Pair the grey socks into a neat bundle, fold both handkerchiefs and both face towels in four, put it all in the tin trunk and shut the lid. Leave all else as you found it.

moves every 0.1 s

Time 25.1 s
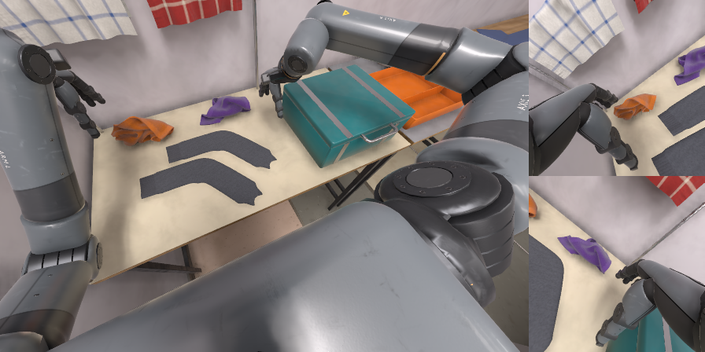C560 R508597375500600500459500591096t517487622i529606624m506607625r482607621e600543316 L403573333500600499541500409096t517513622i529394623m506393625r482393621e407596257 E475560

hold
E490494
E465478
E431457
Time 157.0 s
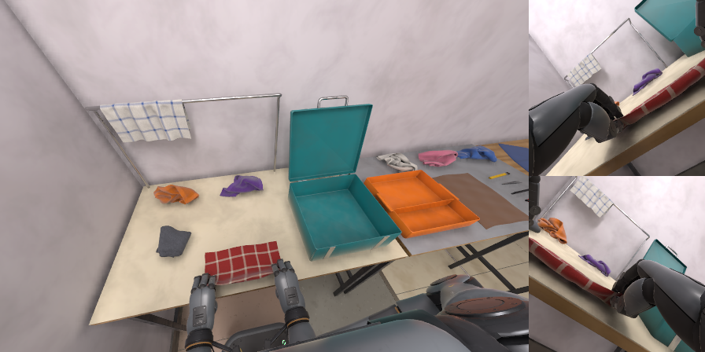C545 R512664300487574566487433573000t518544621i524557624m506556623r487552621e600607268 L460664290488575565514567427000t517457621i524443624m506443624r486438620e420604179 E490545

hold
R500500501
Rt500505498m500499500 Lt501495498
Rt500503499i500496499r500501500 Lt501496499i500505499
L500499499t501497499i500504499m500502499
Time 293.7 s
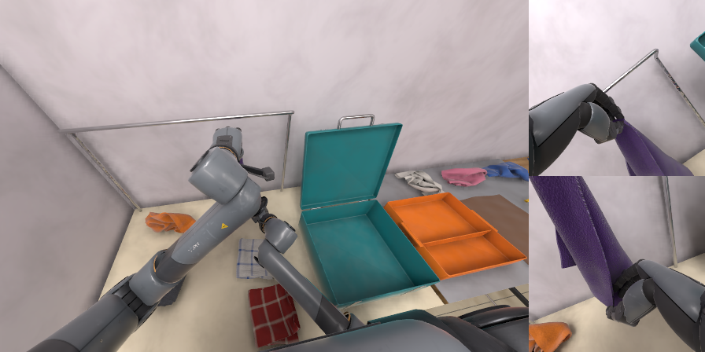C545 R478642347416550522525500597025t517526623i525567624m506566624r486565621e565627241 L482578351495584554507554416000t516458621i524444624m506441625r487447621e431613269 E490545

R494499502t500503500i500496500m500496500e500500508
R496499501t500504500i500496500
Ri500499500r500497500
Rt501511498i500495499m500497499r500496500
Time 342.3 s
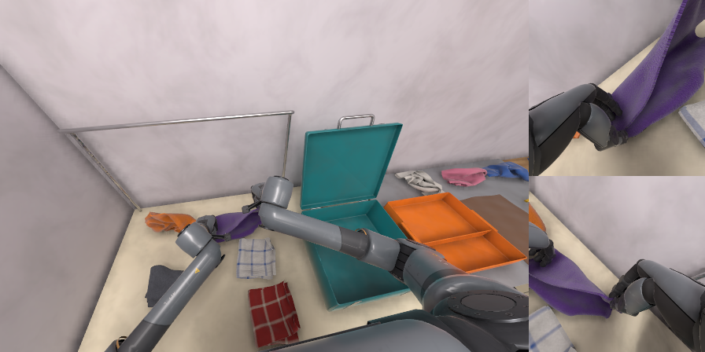C545 R497638348501600500465500594000t515540624i524552625m506552626r487548621e586607287 L452665333500600501521501402029t517476623i526430625m506430624r485430621e419622227 E490545

L500500499t500502500i500499500m500499500r500499500
L500501498
L500501498t500502500i500498500m500498500r500498500
L500501497
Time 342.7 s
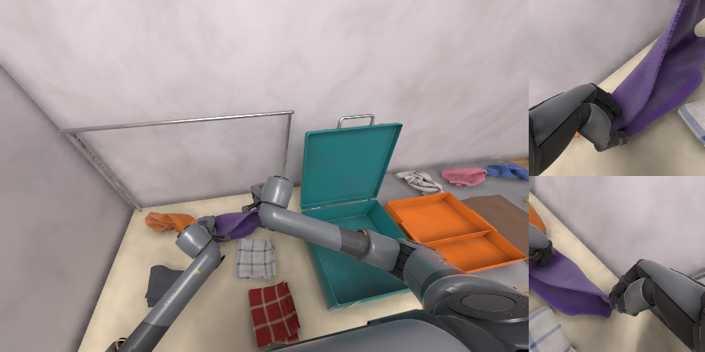C545 R497638348501600500465500594000t515540624i524552625m506552626r487548621e586607287 L452665332500600501521501402033t517478623i526428625m506429624r485428621e419622226 E490545

L500501497501500501500
L501502498503500501500
hold
L500501500502500500500
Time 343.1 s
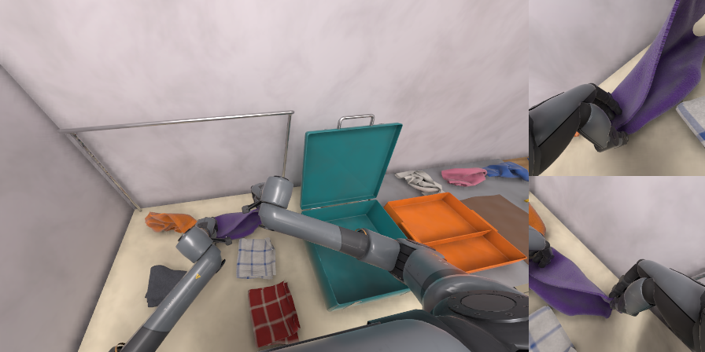C545 R497638348501600500465500594000t515540624i524552625m506552626r487548621e586607287 L452666332499600504521504402034t517478623i526428625m506428624r485428621e419622224 E490545

L500500500
L500500500500500500500
hold
hold
hold
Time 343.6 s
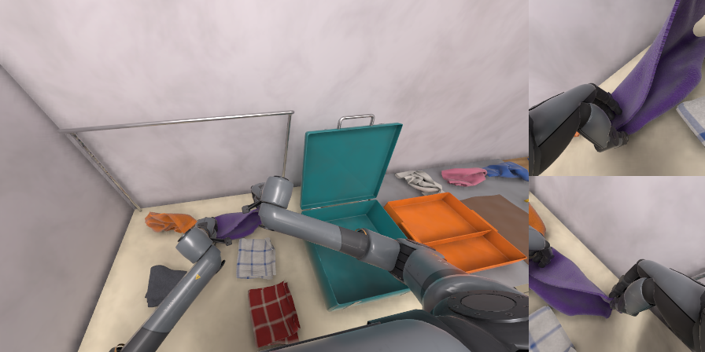C545 R497638348501600500465500594000t515540624i524552625m506552626r487548621e586607287 L452666332499600505521505402034t517478623i526428625m506428624r485428621e419622224 E490545

L500500502498500500500t500499500i500502500m500501500r500502500
L500499503496500499500t500496500r501506500
L499499504496500499500t501489498i500505499m500503499
L499499504496500499500t501483496i499509498m500504499
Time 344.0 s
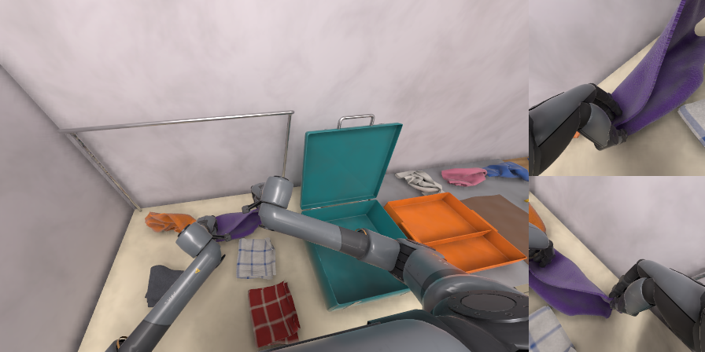C545 R497638348501600500465500594000t515540624i524552625m506552626r487548621e586607287 L452665333500600500521500402024t517471622i525432624m506430624r486433621e419622227 E490545

L499499504497500499500t501484496i499509498m500505499r500503500
L499499504498500499500
L499499503498500500500i500504500m500503500r500503500
L500499503498500500500t500500501i500502500r500503500e497498508
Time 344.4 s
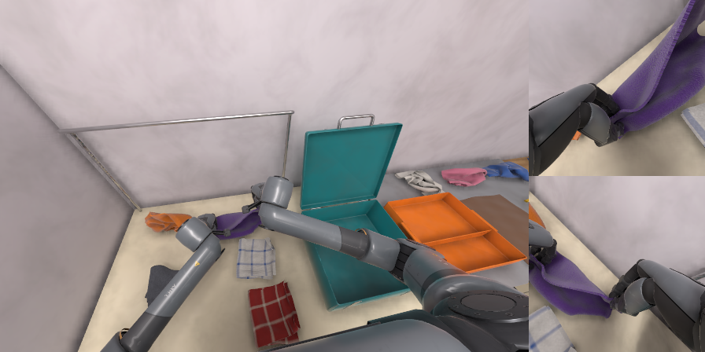C545 R497638348501600500465500594000t515540624i524552625m506552626r487548621e586607287 L452665334501600496521496402008t518461620i525438623m506435623r486436621e419622230 E490545

L500499503t500503501i500501500r500503500
L499500501t500504502i500500501r500503500
Lt500504502i500499501m500501501
Lt500504502m500500501r500502500
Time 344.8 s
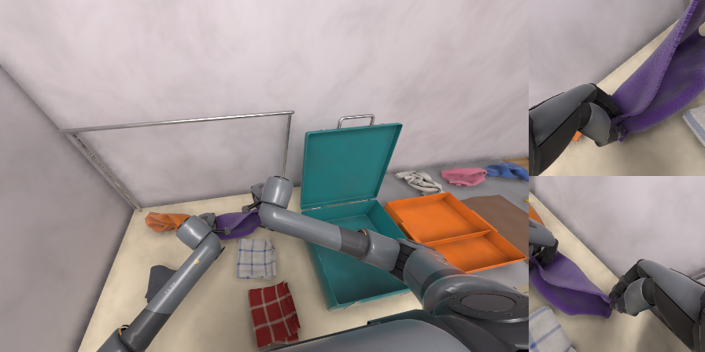C545 R497638348501600500465500594000t515540624i524552625m506552626r487548621e586607287 L451665335501600496521496402012t517465623i525438624m506436624r486439621e418622231 E490545

Lm500501501r500502500
Lr500502500
Lr500502500
L500499500499500500500t499500500
L500498499498500500500
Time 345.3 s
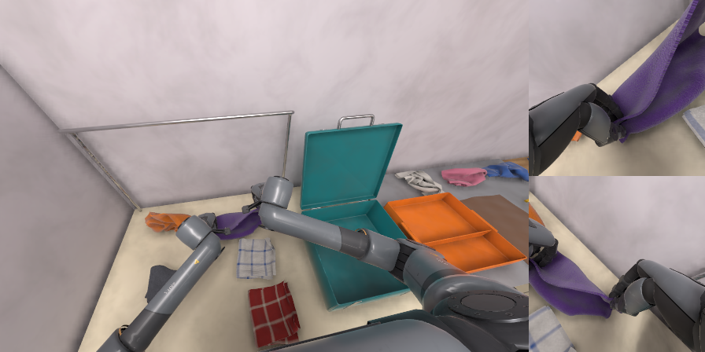C545 R497638348501600500465500594000t515540624i524552625m506552626r487548621e586607287 L451665335501600495521495402014t517467623i525438624m506436625r486442621e418622231 E490545

L501496499497500499500
L501495499496500499500t500501500
L500495499496500499500
Li500499500r500498500
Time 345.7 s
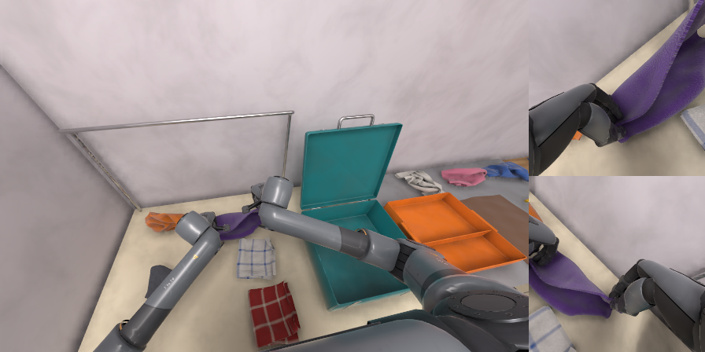C545 R497638348501600500465500594000t515540624i524552625m506552626r487548621e586607287 L451663334502599490521490403015t517468623i525437624m506437625r486442621e419622233 E490545

L501499499r500497500
Lt501496499i500501500m500501500r500501500
L500500498t500499500i500500501r500501500
Lt500497500i500504500m500505500
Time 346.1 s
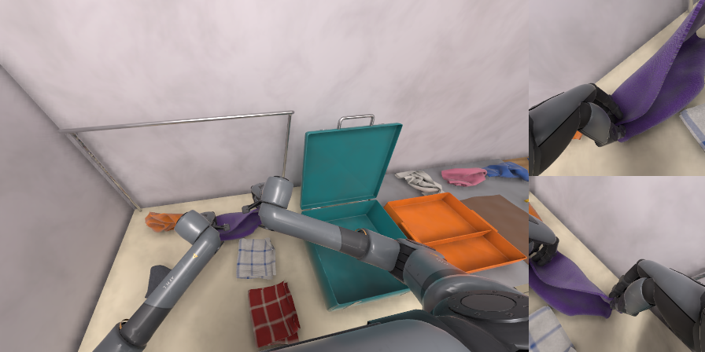C545 R497638348501600500465500594000t515540624i524552625m506552626r487548621e586607287 L452663334502599490521489403013t517466623i525437625m506437625r486442621e419622233 E490545

L500500499t500498501i500505500m500505500r500505500
L500499499t500497501i499506500m500505500
Lt500496500i500505500m500505500r500505500
L500500499t500495500i499505500m500505500r500505500
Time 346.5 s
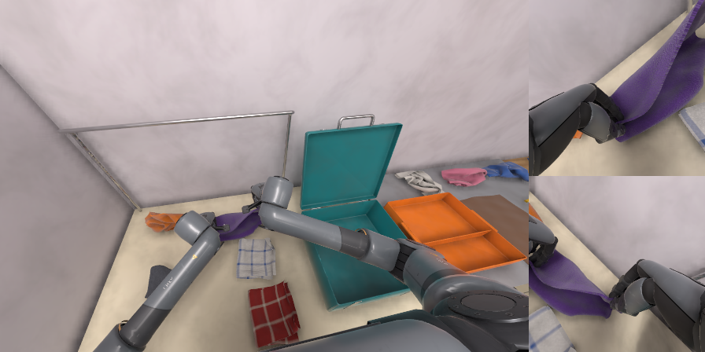C545 R497638348501600500465500594000t515540624i524552625m506552626r487548621e586607287 L452663333502599490521489403004t517464624i524443625m506443625r487446621e419622233 E490545

Lt500495500i499506500m500505500r500505500
Lt500495500i499506500m500506500r500505500
Lt500493499i499508498m500506499
Li500505498m500502498
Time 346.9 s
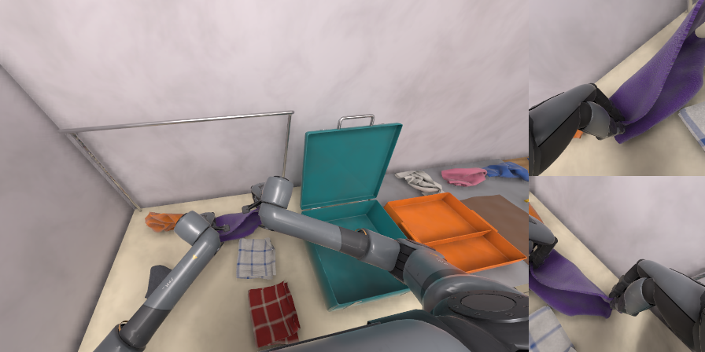C545 R497638348501600500465500594000t515540624i524552625m506552626r487548621e586607287 L452663333502599490521489403000t516463625i524447626m506448626r487452621e419622232 E490545

Lt501485495i499509497m500504497
Lt502477492i499512495m500507497
Lt503475491i499514495m500508497
hold
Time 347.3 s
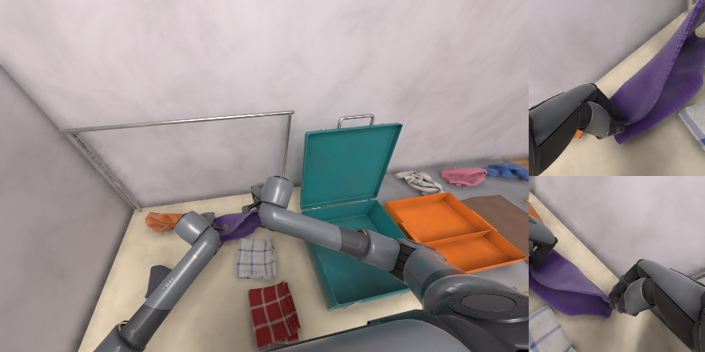C545 R497638348501600500465500594000t515540624i524552625m506552626r487548621e586607287 L452663333502599490521489403000t516461625i524448625m506449625r487452621e419622232 E490545

L500499500
L499492501503501501500
L499484501505501501500
L498481501506501501500
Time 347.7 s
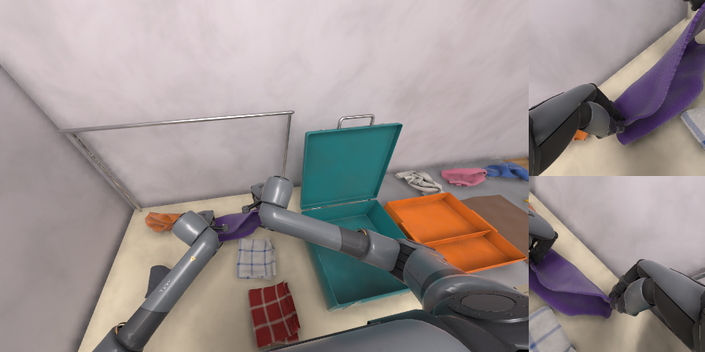C545 R497638348501600500465500594000t515540624i524552625m506552626r487548621e586607287 L451658334501600494520494402000t516461625i524448625m506449625r487452621e418622232 E490545

L498481502506501501500
L498481502506502501500
L498482502506502501500
L498489501
